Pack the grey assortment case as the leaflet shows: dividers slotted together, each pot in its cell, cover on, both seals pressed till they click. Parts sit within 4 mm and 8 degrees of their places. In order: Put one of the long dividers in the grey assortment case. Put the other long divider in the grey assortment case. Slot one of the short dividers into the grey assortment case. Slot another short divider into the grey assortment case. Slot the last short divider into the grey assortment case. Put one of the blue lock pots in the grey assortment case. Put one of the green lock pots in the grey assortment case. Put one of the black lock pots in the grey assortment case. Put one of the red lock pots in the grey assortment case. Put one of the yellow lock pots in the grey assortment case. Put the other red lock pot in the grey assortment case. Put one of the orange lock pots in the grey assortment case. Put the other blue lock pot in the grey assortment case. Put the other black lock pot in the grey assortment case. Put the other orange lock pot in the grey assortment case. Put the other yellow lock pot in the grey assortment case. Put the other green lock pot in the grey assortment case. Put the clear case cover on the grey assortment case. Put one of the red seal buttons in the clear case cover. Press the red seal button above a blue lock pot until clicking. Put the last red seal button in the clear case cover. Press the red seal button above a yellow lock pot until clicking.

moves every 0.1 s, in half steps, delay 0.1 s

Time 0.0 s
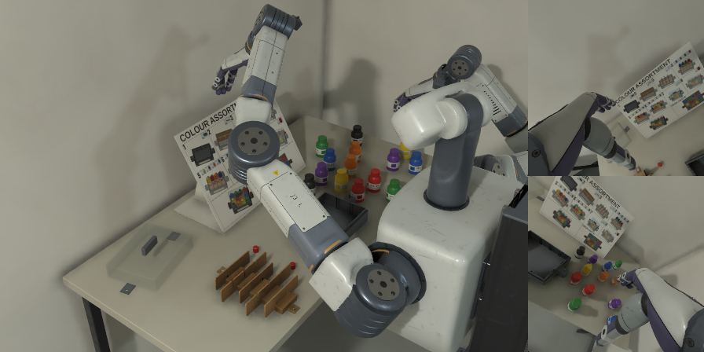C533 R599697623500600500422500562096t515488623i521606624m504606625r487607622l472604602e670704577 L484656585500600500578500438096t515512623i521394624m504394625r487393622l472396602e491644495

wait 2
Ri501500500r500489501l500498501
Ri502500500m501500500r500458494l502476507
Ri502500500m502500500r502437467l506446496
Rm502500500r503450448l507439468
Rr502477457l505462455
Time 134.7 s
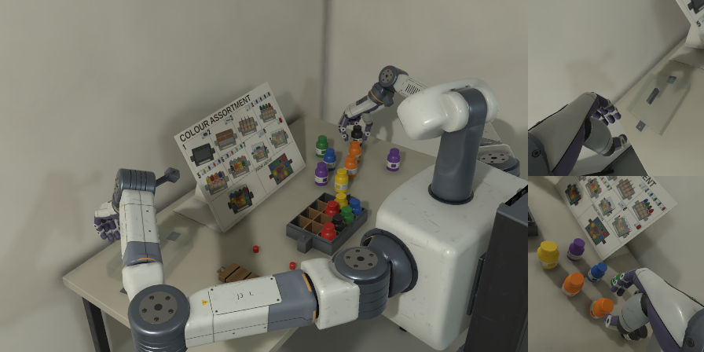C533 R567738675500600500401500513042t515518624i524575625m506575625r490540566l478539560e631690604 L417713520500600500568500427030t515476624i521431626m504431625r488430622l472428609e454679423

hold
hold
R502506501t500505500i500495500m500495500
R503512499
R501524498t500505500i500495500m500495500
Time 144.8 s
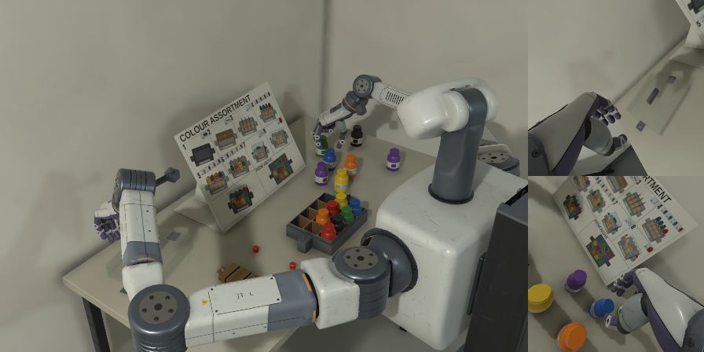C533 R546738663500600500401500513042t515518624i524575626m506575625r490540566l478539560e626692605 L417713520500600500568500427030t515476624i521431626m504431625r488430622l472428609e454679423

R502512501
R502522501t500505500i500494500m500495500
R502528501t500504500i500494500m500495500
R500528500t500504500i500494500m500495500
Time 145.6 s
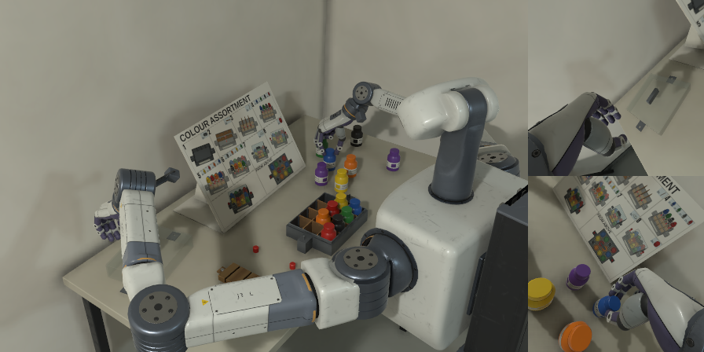C533 R546744663499600500401499513023t515525625i524563626m506564626r490540566l478539560e626694604 L417713520500600500568500427030t515476624i521431626m504431625r488430622l472428609e454679423

Rt501510498i499495498m500497498r500500499l501500498
Rt501515497i499493498m500496498r500500497l501500497
Rt501512497i499494498
Rr500500497l501500497
Rr500500497
Ri499493498l500500498
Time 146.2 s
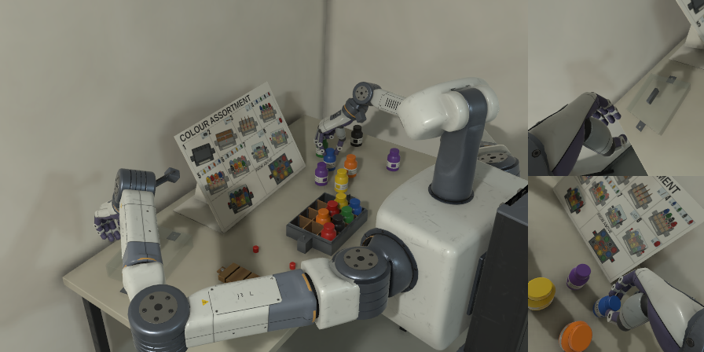C533 R546744664500600500401500513022t515526624i524563626m507564625r490540562l479539556e626694604 L417713520500600500568500427030t515476624i521431626m504431625r488430622l472428609e454679423

R500494500t501512497r500500497l500500498
R500484500m499495498l500500498e503482503
R500460500t502513497r500501497l500501498e501474507
R500430500i498493498l500501498
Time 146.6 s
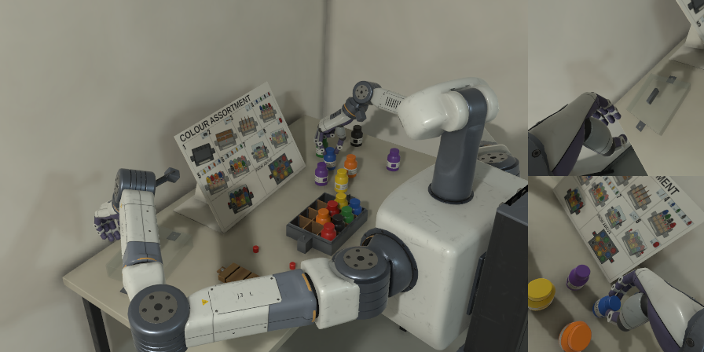C533 R546741664500600500401500513022t515526624i525563626m506564625r490540559l479540553e627692605 L417713520500600500568500427030t515476624i521431626m504431625r488430622l472428609e454679423

R499406493
R497396481i498492498r500501499l500501499
R494410456499496502500t501514497m500494498l500501499
R488442424498490504500t501515497r499501499
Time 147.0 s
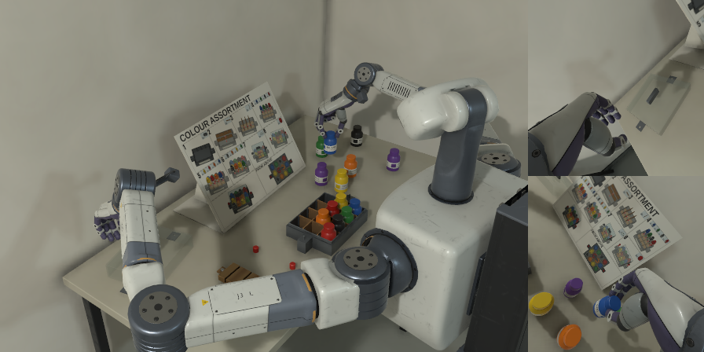C533 R545725661499600500401499513022t515526624i524563626m506564625r490541557l478541552e628687605 L417713520500600500568500427030t515476624i521431626m504431625r488430622l472428609e454679423

R484474398500488506500i499491497r499501499l500501499
R483492385499486508500t502515496
R482498382500486511500r500502499e555500488
R482500382498486510500
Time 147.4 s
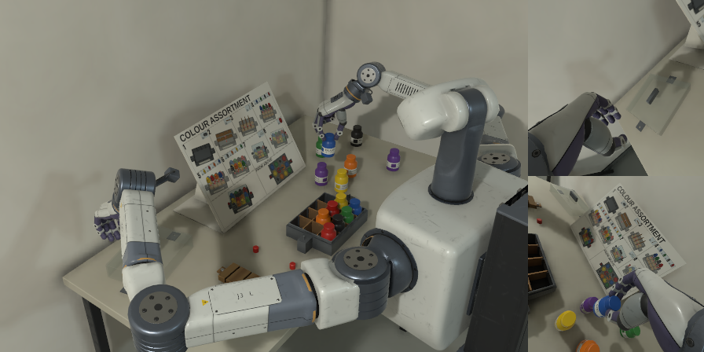C533 R542720643495600500400495505021t515527624i524563626m506564625r490542556l478542551e637686604 L417713520500600500568500427030t515476624i521431626m504431625r488430622l472428609e454679423

R480502381499486508500
R481500384499486508500
R481500384499486508500
R483500385499486508500
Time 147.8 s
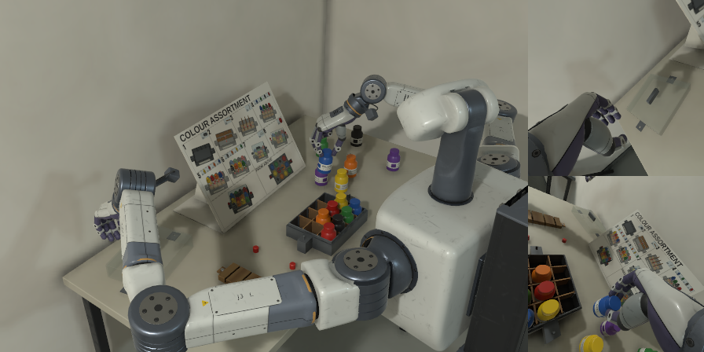C533 R539720620490599500401490496021t515527624i524563626m506564625r490543556l478542551e645686602 L417713520500600500568500427030t515476624i521431626m504431625r488430622l472428609e454679423

R483502385499486508500
R482500382501486509500
R481500384501488509500
R482500382499486508500e495502502
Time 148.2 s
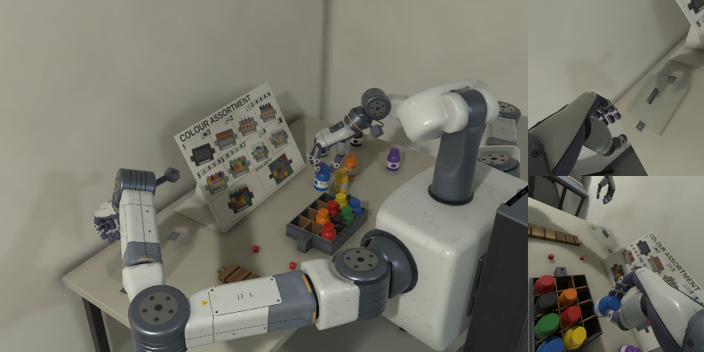C533 R535720595484599499402484486021t515527624i524563626m506564625r490543556l478542551e647688601 L417713520500600500568500427030t515476624i521431626m504431625r488430622l472428609e454679423

R481502388499486508500e485502505
R484500398499488508500e481506505
R488506419500490506500e485510505
R493514449e490510502
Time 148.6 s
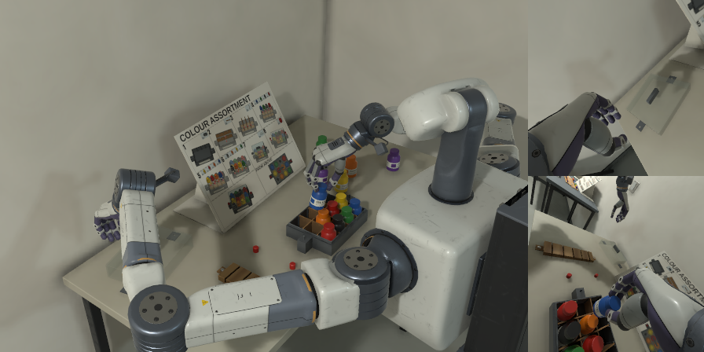C533 R532720577479598498404479480021t515527624i524563626m506564625r490543556l478542551e645688601 L417713520500600500568500427030t515476624i521431626m504431625r488430622l472428609e454679423

R497520477e497508501
R499518493e502506501
R498510499499500502500
R499504502
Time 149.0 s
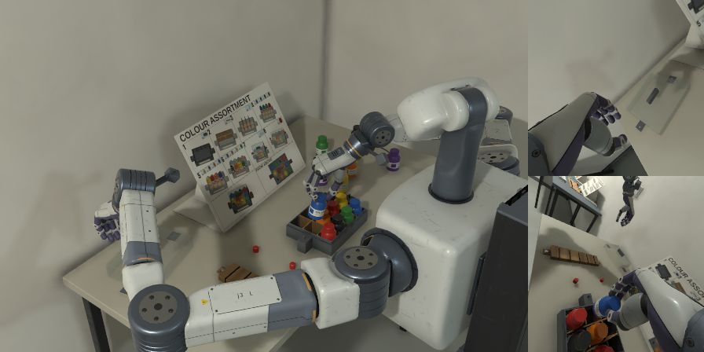C533 R531724573478598497405478478021t515527624i524563626m506564625r490543556l478542551e643690602 L417713520500600500568500427030t515476624i521431626m504431625r488430622l472428609e454679423

hold
hold
hold
hold
R496516500
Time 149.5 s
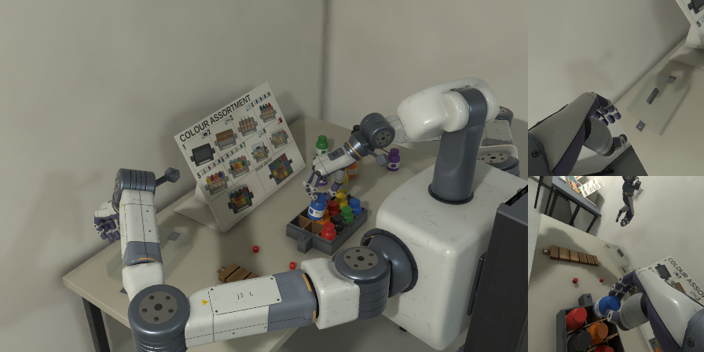C533 R531724573478597497405477478021t515527624i524563626m506564625r490543556l478542551e644690601 L417713520500600500568500427030t515476624i521431626m504431625r488430622l472428609e454679423

R494532500
R494542500
R497540501499500502500
R500532500
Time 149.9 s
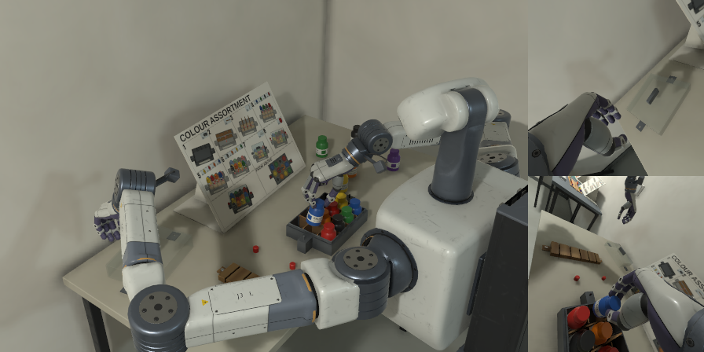C533 R530730573477597497405477478021t515527624i524563626m506564625r490543556l478542551e643693601 L417713520500600500568500427030t515476624i521431626m504431625r488430622l472428609e454679423

R503522499
R506512500
R511508500
R510508502
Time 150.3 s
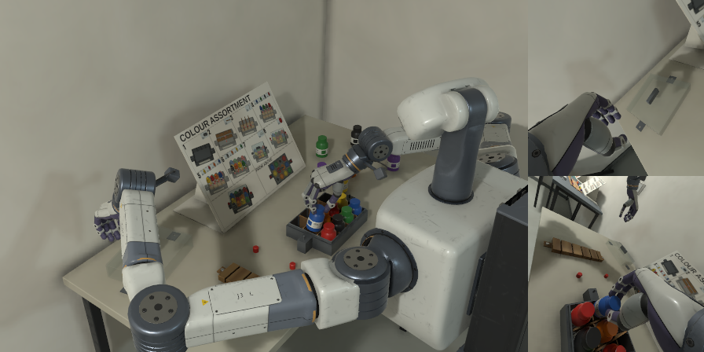C533 R531733573477597497405477478021t515527624i524563626m506564625r490543556l478542551e644694601 L417713520500600500568500427030t515476624i521431626m504431625r488430622l472428609e454679423

R502508501501500498500
R489514500501500487500
R477522497504500476500
R471530497505500467500
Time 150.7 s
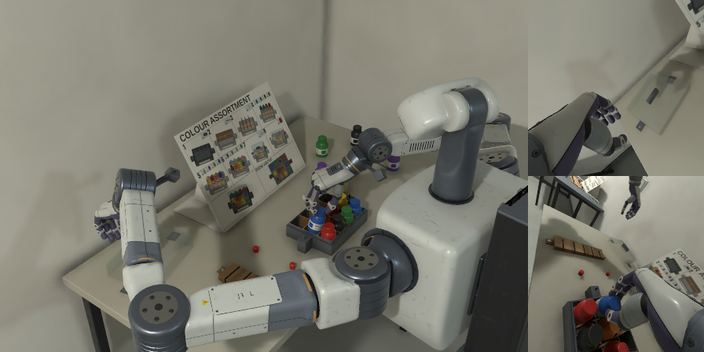C533 R530736573484599497404483478021t515527624i524563626m506564625r490543556l478542551e640695602 L417712520500600500568500427030t515476624i521431626m504431625r488430622l472428609e454679423

R474532496506500466500
R484528498503500477500
R494522498
R502516501
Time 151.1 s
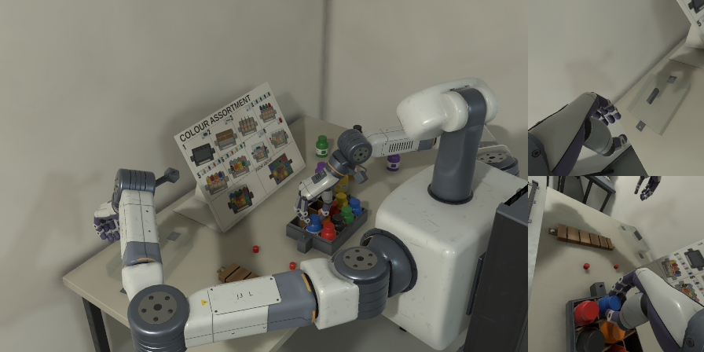C533 R527742572500600499403499477021t515527624i524563626m506564625r490543556l478542551e629696604 L417713520500600500568500427030t515476624i521431626m504431625r488430622l472428609e454679423

R502510501
hold
hold
hold
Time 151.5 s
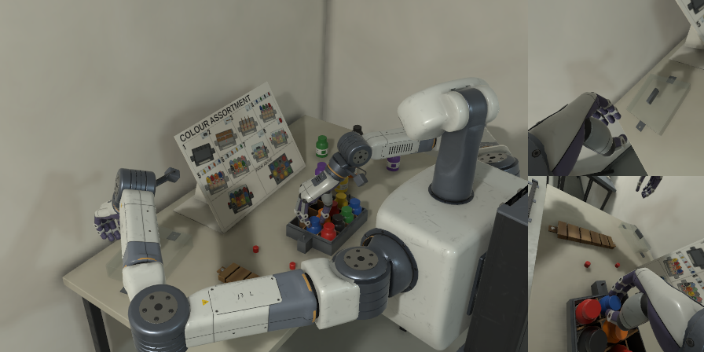C533 R527743572499600499403499477021t515527624i524563626m506564625r490543556l478542551e629696603 L417713520500600500568500427030t515476624i521431626m504431625r488430622l472428609e454679423

hold
Rt501511497i498493498m500495498
R500500500t500504499i499498499m500498499
R500492500t500499500i500501500m500501500
R500484500t500497500i501503500m500503500
R499474502t500495500i500505500m500505500
R502466505500502500500t500490500i500513500m500511500r500498504l500498503
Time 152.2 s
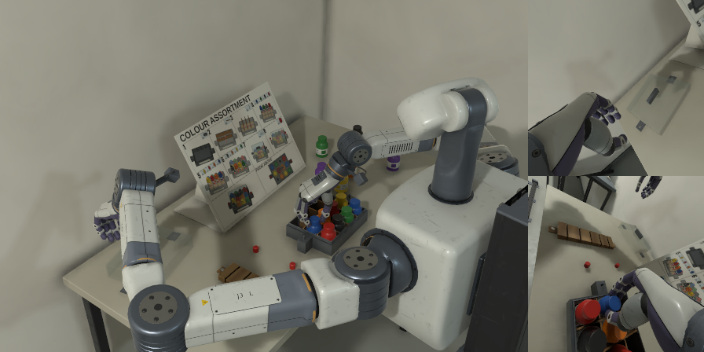C533 R527742572499600499403499477025t515525624i524565626m506565625r490543556l478542551e629696604 L417713520500600500568500427030t515476624i521431626m504431625r488430622l472428609e454679423

R507458525500510500500t500494500i499510500m500509500r500499503l500499503
R516458546500520500500t500497500r500498507l501498506e528470501
R527470576500530500500t500501500r500499504l501500504
R534486596500538500500l500500503
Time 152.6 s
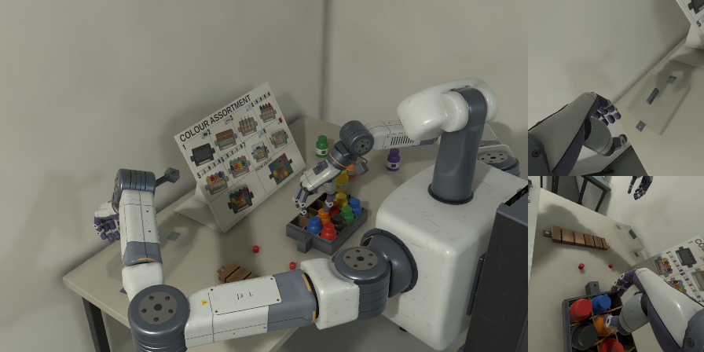C533 R529734578499600500401499485043t515517624i524576626m506575625r490541561l478540556e634691604 L417713520500600500568500427030t515476624i521431626m504431625r488430622l472428609e454679423

R537498609500542500500i500499500r500500502l500500502
R538500611501544498500r500500502
R539500609501542498500r500500502
R539500609501542498500r500500502l501500501
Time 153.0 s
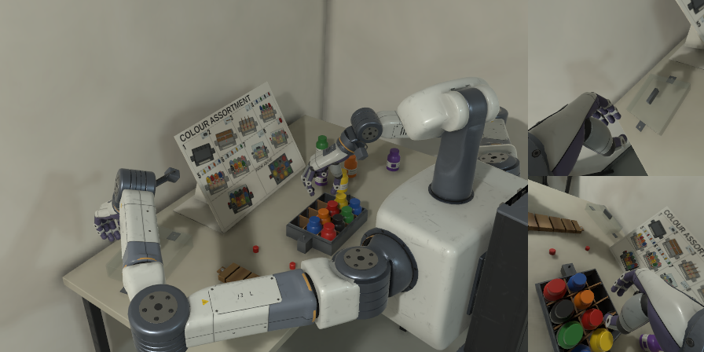C533 R536733598500600499401500513042t515518624i524575626m506576625r490541564l478540558e644689602 L417713520500600500568500427030t515476624i521431626m504431625r488430622l472428609e454679423

R539500609500544500500
R537500609500544500500r500499501l500499501
R537500609502542501500l500499501e515490495
R538500611502542501500e512490496
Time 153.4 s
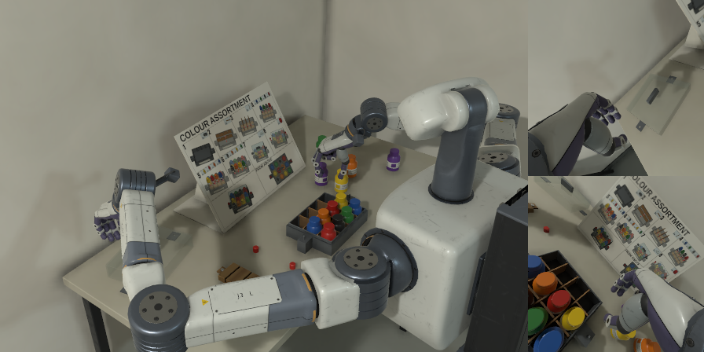C533 R543733619500600499408500540042t515518624i524575626m506576625r490540566l479539559e648688600 L417713520500600500568500427030t515476624i521431626m504431625r488430622l472428609e454679423

R539500609502542501500e510492498
R537500609500542500500
R539500609501544498500
R537500609501544498500
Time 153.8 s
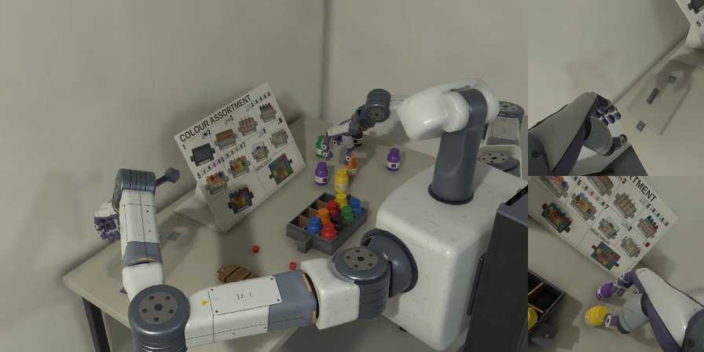C533 R551733640499600499423500564042t515518624i524575626m506576625r490540566l479539560e649687600 L417713520500600500568500427030t515476624i521431626m504431625r488430622l472428609e454679423

R537500609501544498500
R537500609500542500500
R537500609502542501500
R537500609503542499500
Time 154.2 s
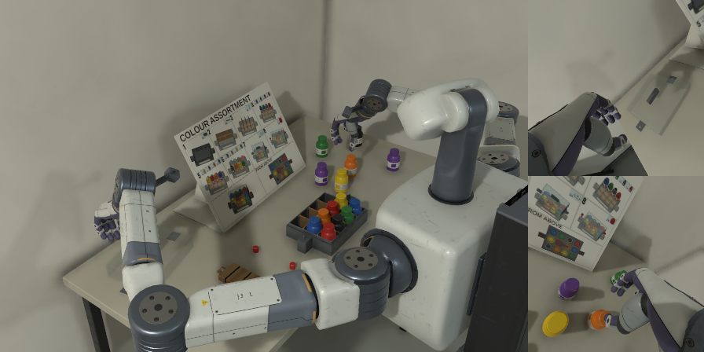C533 R557733658500600499441501581042t515518624i524575626m506576625r490540566l479539560e646688601 L417713520500600500568500427030t515476624i521431626m504431625r488430622l472428609e454679423

R537500609503542499500e453492515
R539498609501544498500
R539498609501544498500
R537500609502544501500
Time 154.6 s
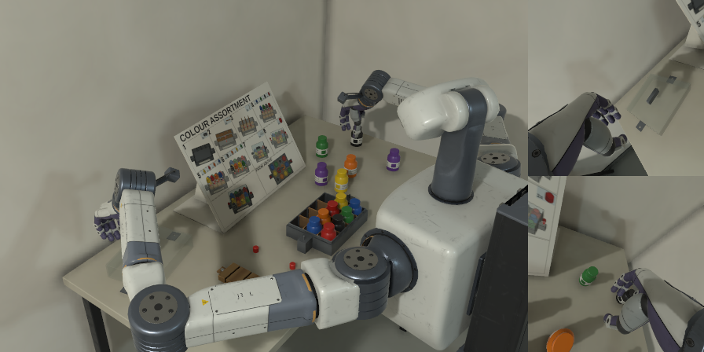C533 R565733681500600499469501595042t515518624i524575626m506576625r490540566l479539560e634687604 L417713520500600500568500427030t515476624i521431626m504431625r488430622l472428609e454679423

R532504600502540501500
R528510585503534499500
R518518555501522498500
R509526530
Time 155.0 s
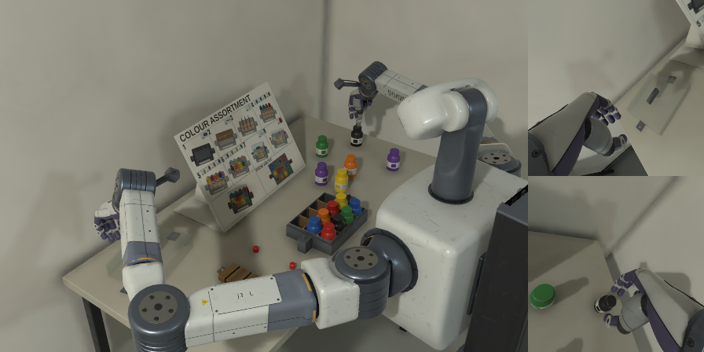C533 R571734699500600499494501600042t515518624i524575626m506576625r490540566l479539560e618687606 L417713520500600500568500427030t515476624i521431626m504431625r488430622l472428609e454679423

R502522510
R499516502
hold
hold
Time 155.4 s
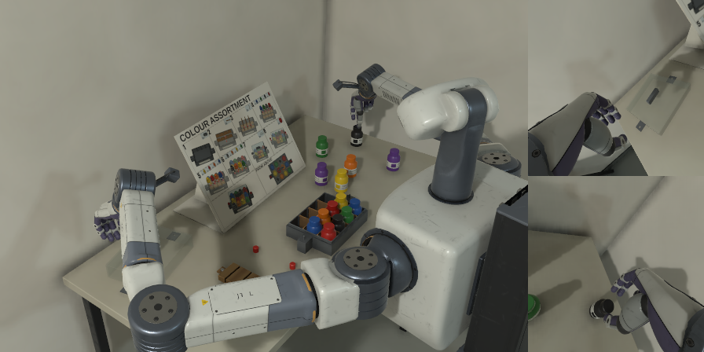C533 R572738701500600499496501600042t515518624i524575626m506576625r490540566l479539560e615688606 L417713520500600500568500427030t515476624i521431626m504431625r488430622l472428609e454679423

hold
R501504498t500505500i500494500m500495500
R503512499
R503522497t500505500i500494500m501495500
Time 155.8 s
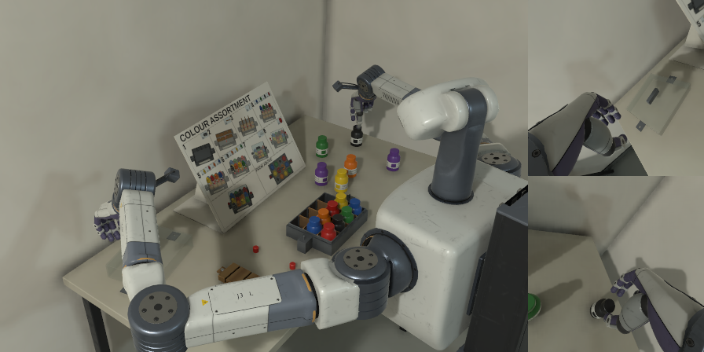C533 R572739701500600499496501600035t515522624i524571626m506572625r490540566l479539560e616688605 L417713520500600500568500427030t515476624i521431626m504431625r488430622l472428609e454679423

R501528498t500504500i500494500m501495500
R501526498t500504500i500494500m500495500
R500520500t500504500i500494500m500495500
Rt500505500i500494500m500495500
